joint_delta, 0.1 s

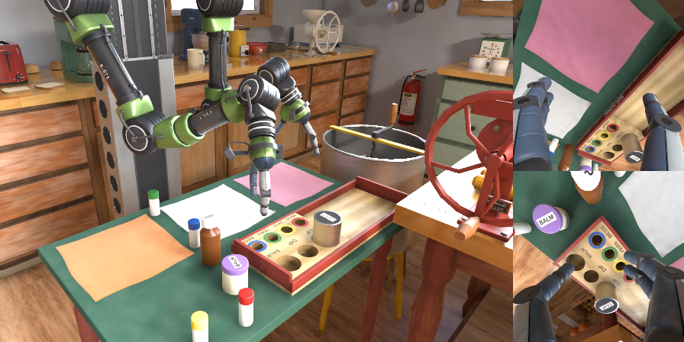R joints -24 22 97 -34 -95 -131, 590 -57 162, 0 0 -100, -82 57 0, 71, tips 0 -45 145, 12 44 146, -12 44 146. L joints -4 -9 137 -21 -93 -154, 413 241 163, 0 0 -100, 86 51 0, 126, tips 0 75 145, 12 -74 147, -12 -74 147. Torso joints 601. Base. Camera 1152 -595 582, -67 62 -41, 67 74 2

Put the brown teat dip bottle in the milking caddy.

R537439593497475474501t500500500i500500500m500499500 L500500500499500500500 B500500500
